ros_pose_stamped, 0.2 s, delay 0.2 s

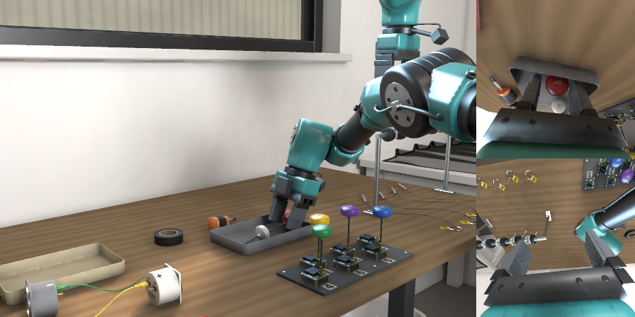R 657 -258 328, 0 0 -100, 0 100 0, 94. L 801 -58 28, 11 30 -95, -99 9 -9, 48. Camera 117 720 357, 72 -67 -18, -68 -73 -1
right_pose: {position: {x: 0.6575, y: -0.2580, z: 0.3281}, orientation: {x: 0.000, y: -1.000, z: 0.000, w: 0.000}}
right_gripper: {position: 0.0940}
left_pose: {position: {x: 0.8013, y: -0.0576, z: 0.0283}, orientation: {x: -0.670, y: 0.725, z: 0.071, w: 0.144}}
left_gripper: {position: 0.0477}

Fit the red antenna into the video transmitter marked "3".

left_pose: {position: {x: 0.8013, y: -0.0576, z: 0.0284}, orientation: {x: -0.670, y: 0.725, z: 0.071, w: 0.144}}
left_gripper: {position: 0.0004}
